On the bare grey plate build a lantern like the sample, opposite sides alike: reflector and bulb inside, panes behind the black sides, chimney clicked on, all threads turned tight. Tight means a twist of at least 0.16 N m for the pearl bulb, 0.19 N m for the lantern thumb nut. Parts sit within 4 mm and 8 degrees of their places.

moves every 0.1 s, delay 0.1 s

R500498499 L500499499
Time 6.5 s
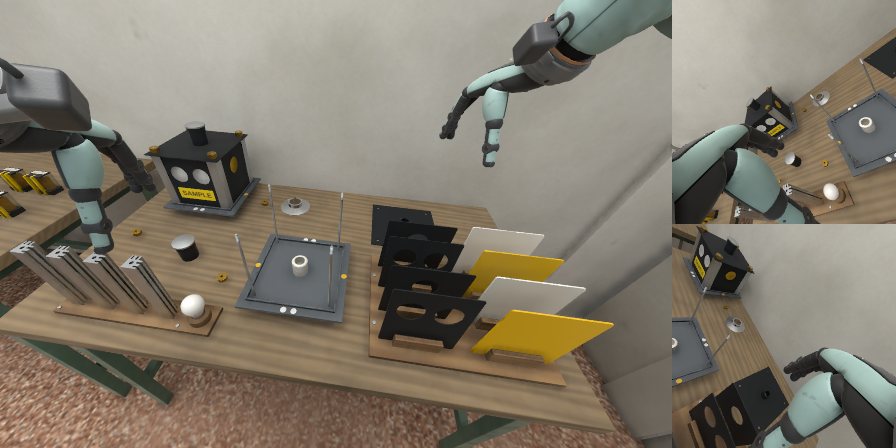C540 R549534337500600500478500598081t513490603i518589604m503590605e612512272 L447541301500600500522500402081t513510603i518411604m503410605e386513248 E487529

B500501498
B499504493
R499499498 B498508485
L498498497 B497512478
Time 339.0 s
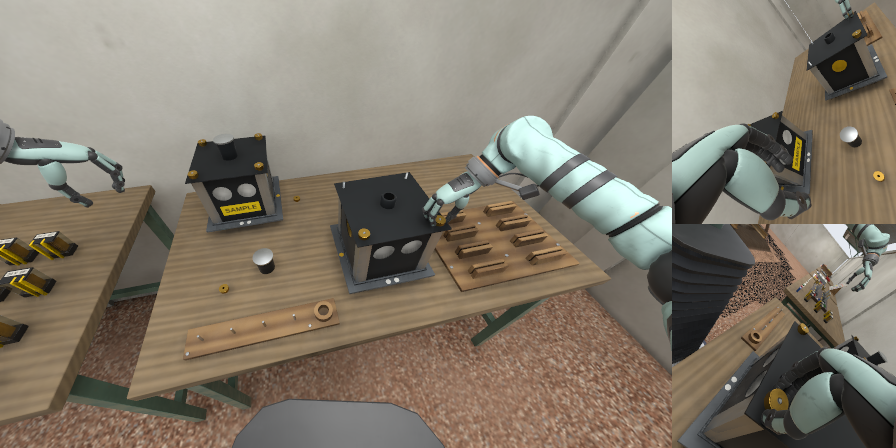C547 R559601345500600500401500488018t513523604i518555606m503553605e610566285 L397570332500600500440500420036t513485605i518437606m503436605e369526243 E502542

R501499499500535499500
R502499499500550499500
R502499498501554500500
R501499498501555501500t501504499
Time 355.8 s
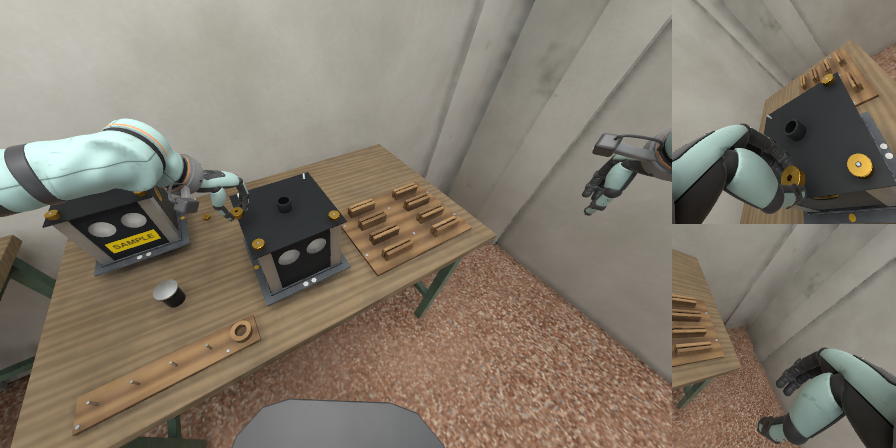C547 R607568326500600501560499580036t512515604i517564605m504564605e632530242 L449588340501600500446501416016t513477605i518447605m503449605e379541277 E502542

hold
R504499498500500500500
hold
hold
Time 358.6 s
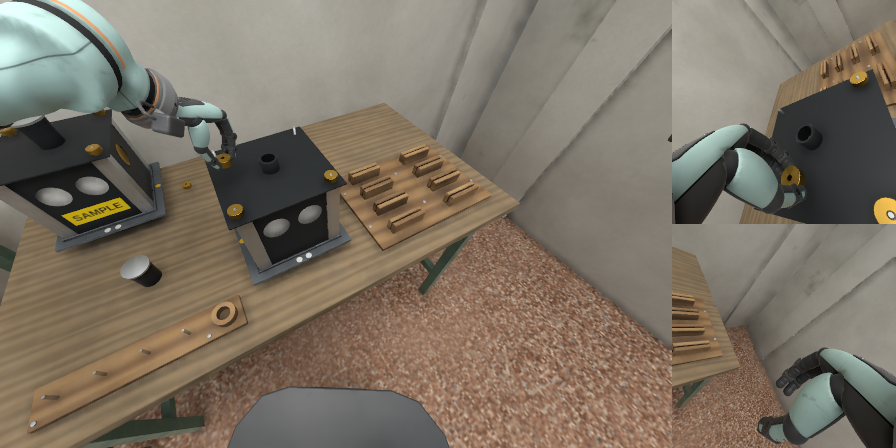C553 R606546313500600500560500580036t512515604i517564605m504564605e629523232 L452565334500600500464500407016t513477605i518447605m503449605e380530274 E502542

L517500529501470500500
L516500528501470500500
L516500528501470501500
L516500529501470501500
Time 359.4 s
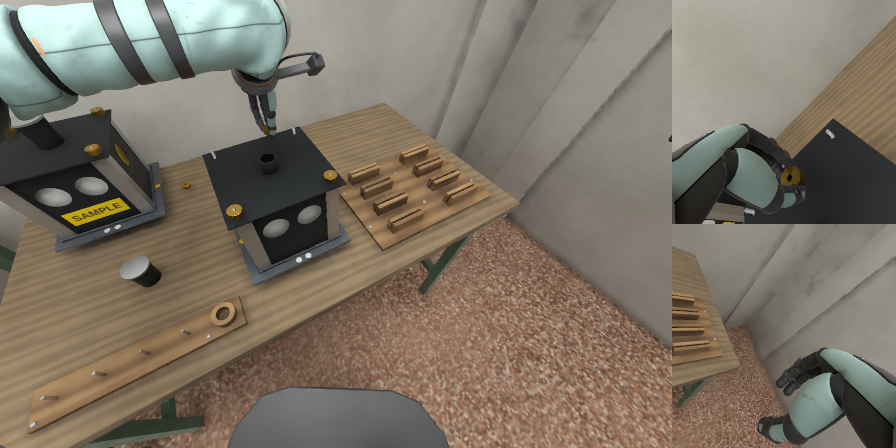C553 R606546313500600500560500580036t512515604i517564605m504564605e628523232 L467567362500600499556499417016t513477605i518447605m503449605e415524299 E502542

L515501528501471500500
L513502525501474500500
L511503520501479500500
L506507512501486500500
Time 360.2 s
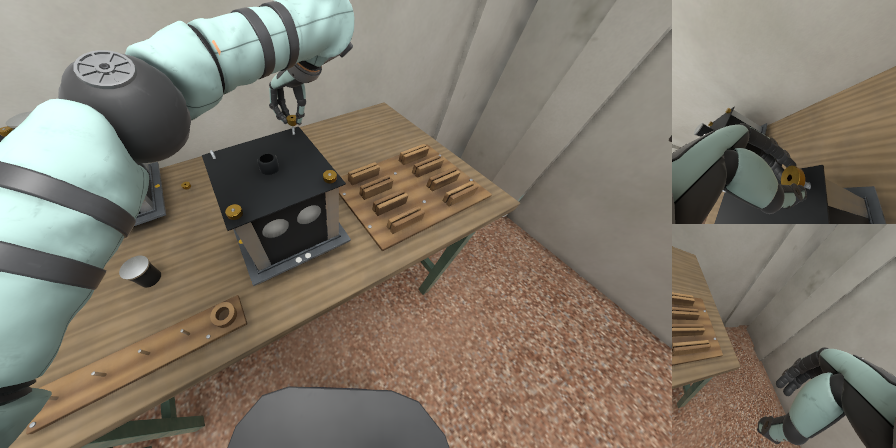C553 R606546313500600500560500580036t512515604i517564605m504564605e628523231 L475572377500600500589500454016t513477605i518447605m503449605e452530304 E502542

hold
hold
L499499498
hold
L498500498
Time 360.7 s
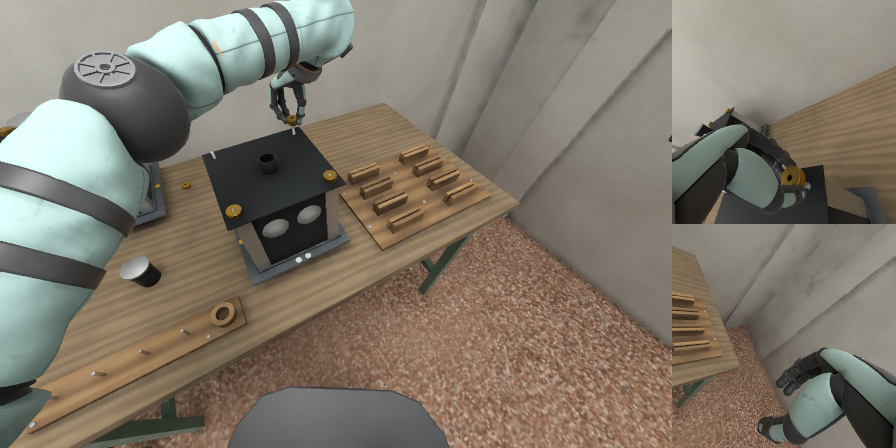C553 R606546313500600500560500580036t512515604i517564605m504564605e628523231 L475572377500600500589500454016t513477605i518447605m503449605e452530305 E502542

Lt502482494m500506497
hold
hold
L498499497
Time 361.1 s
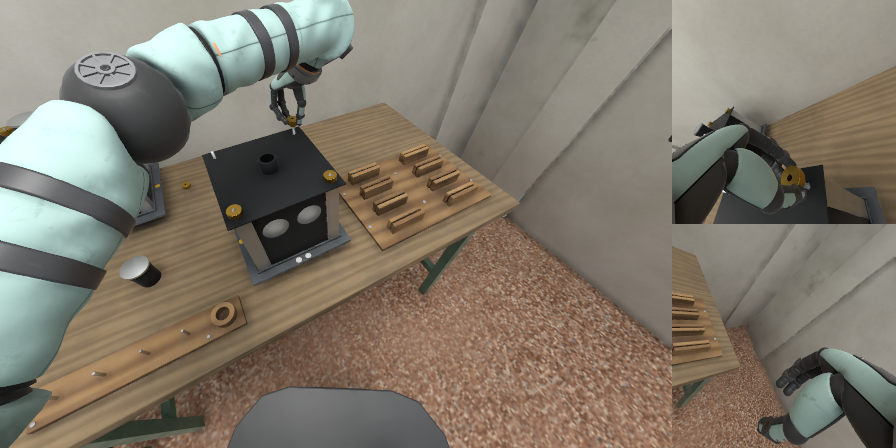C553 R606546313500600500560500580036t512515604i517564605m504564605e628523231 L475572377500600500589500454016t513477605i518447605m503449605e452530305 E502542

L498500497
hold
hold
L498500497
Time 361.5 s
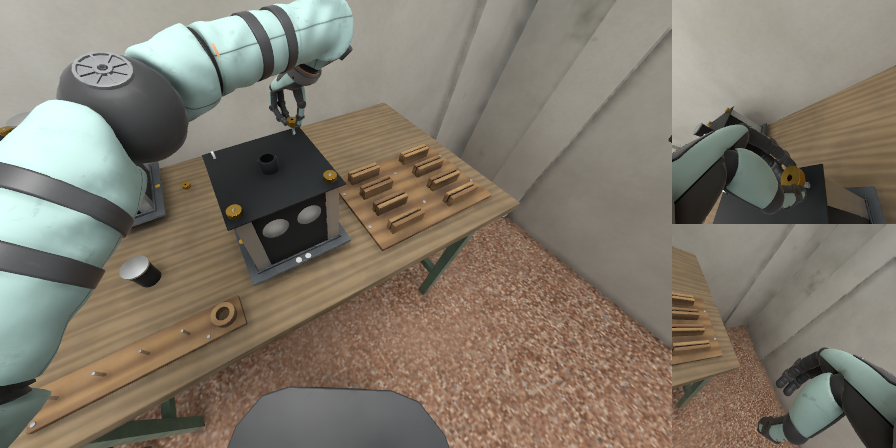C553 R606546313500600500560500580036t512515604i517564605m504564605e628523231 L475573377500600500589500454016t513477605i518447605m503449605e451530305 E502542

L499502497
L498503498
L498503498
L499502498
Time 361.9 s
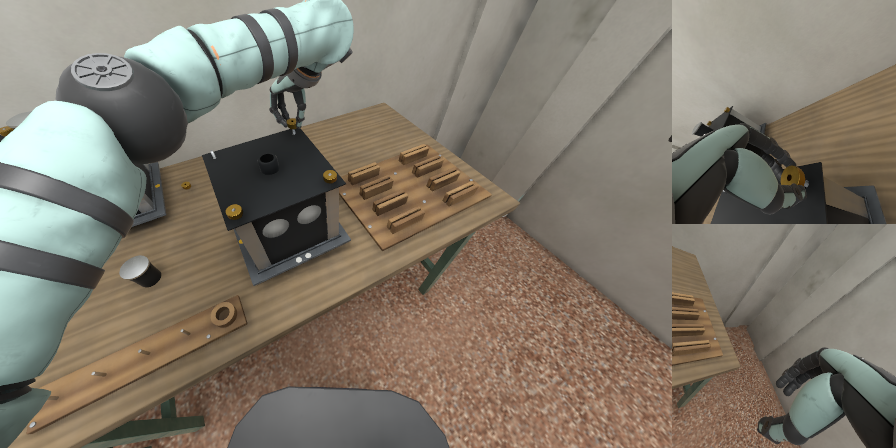C553 R606546313500600500560500580036t512515604i517564605m504564605e628523231 L475574376500600500589500454016t513476605i518447605m503449605e450530305 E502542

hold
hold
hold
hold
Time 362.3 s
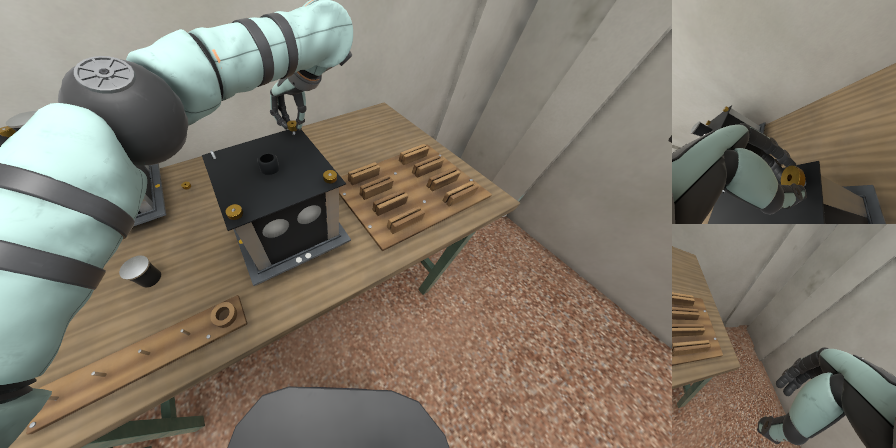C553 R606546313500600500560500580036t512515604i517564605m504564605e628523231 L475575376500600500589500454016t513476605i518447605m503449605e450531305 E502542

hold
L498497498
hold
hold
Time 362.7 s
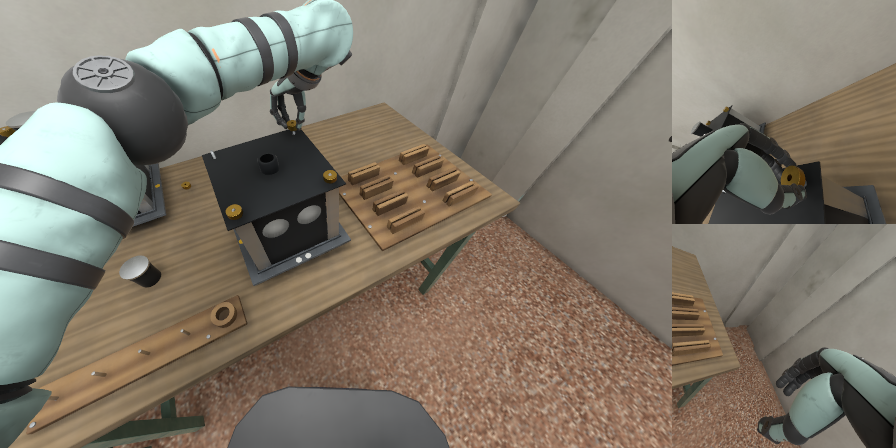C553 R606546313500600500560500580036t512515604i517564605m504564605e628523231 L475575376500600500589500454016t513476605i518447605m503449605e450531305 E502542

hold
L499503498
L499506498500503500500
L498504498500523500500
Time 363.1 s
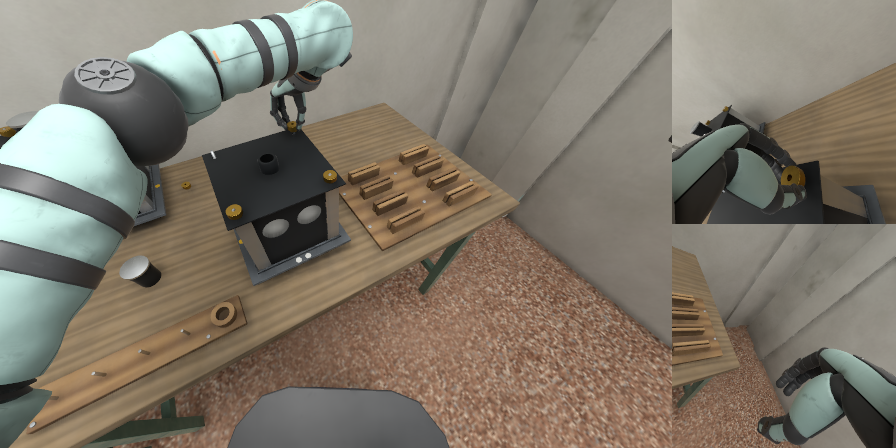C553 R606546313500600500560500580036t512515604i517564605m504564605e628523231 L475576377500600500588500453016t513476605i518447605m503449605e450531305 E502542

L498500498500544500500
L498499498500553500500
L499499498500555499500t500482494i499514495m501504498
L499499498500556499500
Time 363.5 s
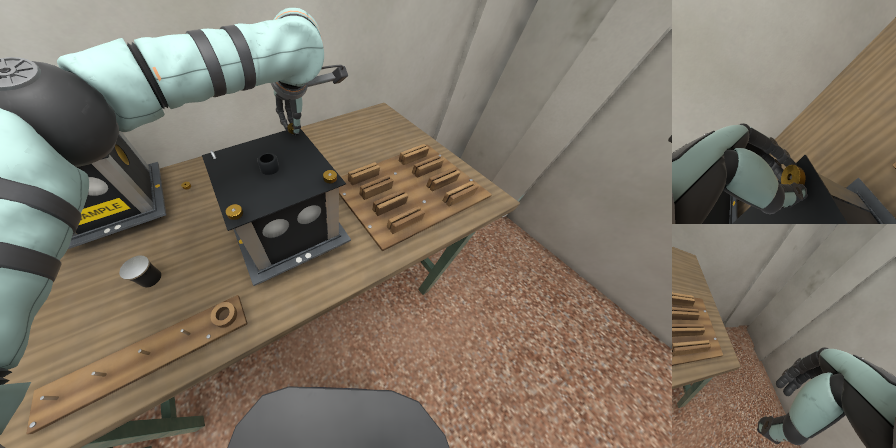C553 R606546313500600500560500580036t512515604i517564605m504564605e628523231 L475576377499600500552500415015t514476604i518447605m503450604e431531305 E502542

L499499498500556499500
L499499498500555500500
R500498498 L499499498500555500500
L499499498500555499500
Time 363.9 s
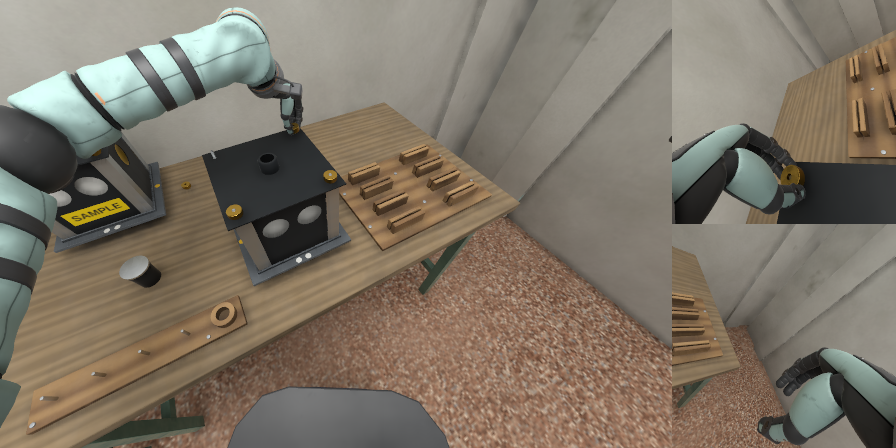C553 R606546313500600500560500580036t512515604i517564605m504564605e628523231 L475576376499600500463499407016t512476604i519447605m503448605e415539302 E502542

L499499499500555499500t502484495
L499499499500553499500
L499499499499549499500
L499499498500534500500
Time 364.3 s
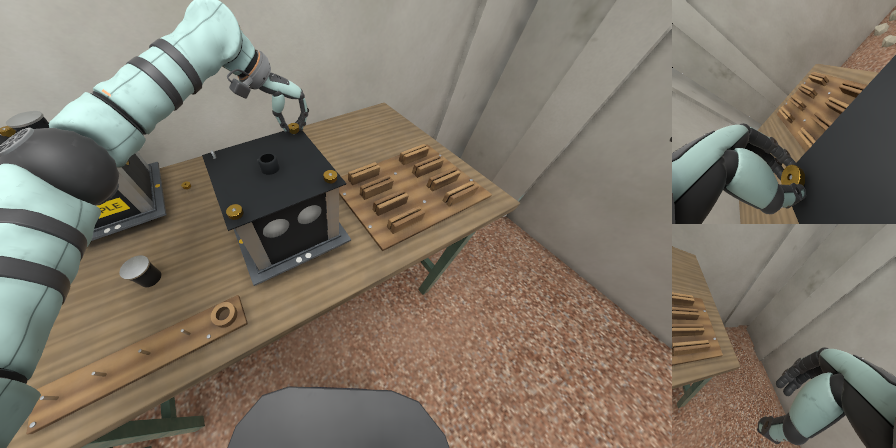C553 R607546313500600500560500580036t512515604i517564605m504564605e628523231 L475576377500600500407500463016t513476604i519447605m504449604e421547305 E502542

L499499497501515500500
L499499497500503500500
hold
hold
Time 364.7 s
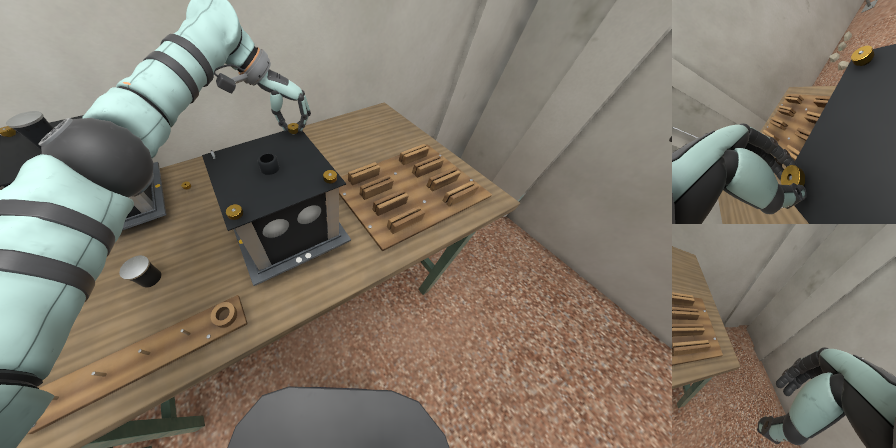C553 R606546313500600500560500580036t512515604i517564605m504564605e628523231 L476576377501600500401501484016t513476604i519447605m504449604e432545307 E502542

hold
Lt501489497i499509497m500503499
Lt500497500i500502500m500501500
L498499498t500501500i500499500m500499500
Lt500501500i500498500m500498500
Lt500502500i500498500m500498500
Lt500502500i500498500m500497500
Lt500506500i500493500m500492500
Lt500505499i499494499
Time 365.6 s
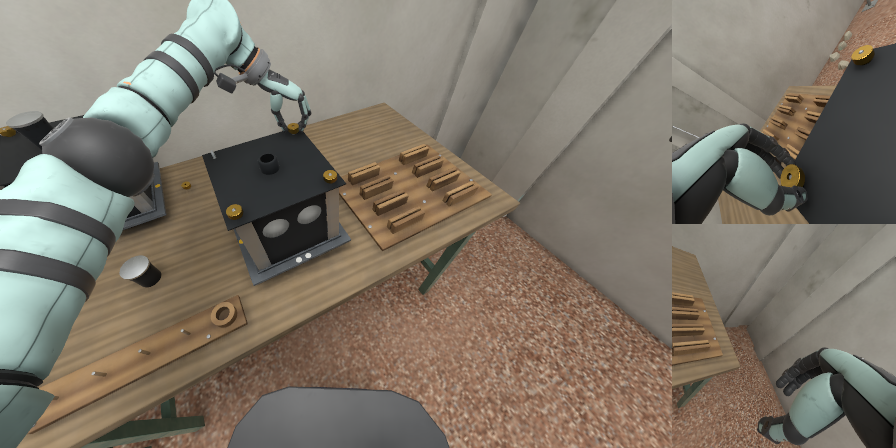C553 R606546313500600500560500580036t512515604i517564605m504564605e628523231 L475577377500600500401500484021t512479605i519444606m503446605e432545307 E502542

Lt500503500
Li499499500
L498498497
L494498495m500499501
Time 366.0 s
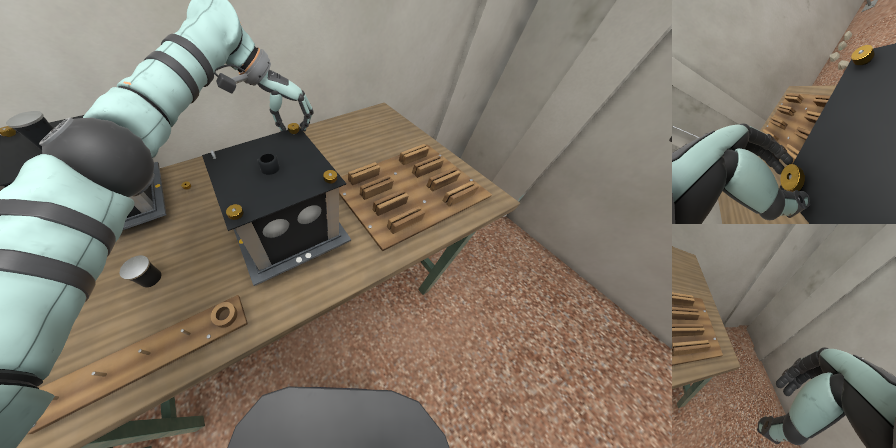C553 R606546313500600500560500580036t512515604i517564605m504564605e628523231 L475577377500600500401500484032t512483605i518438605m503439605e432545307 E502542

L491498493500498500500
L494498487500493500500
L498498482500489500500
L496498480500487500500m501503499e465504490
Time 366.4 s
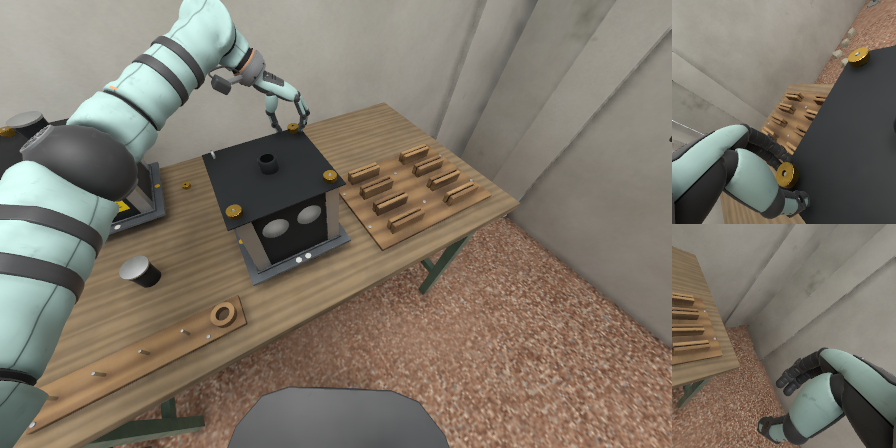C553 R606546313500600500560500580036t512515604i517564605m504564605e628523231 L473576374500600500402500479034t512483605i518438606m503436606e424547305 E502542

L491499483500486499500m501505499e468500489
L487499490500486499500m501507498
L486498498500486499500m500507498
L488499505499486500500m499506498
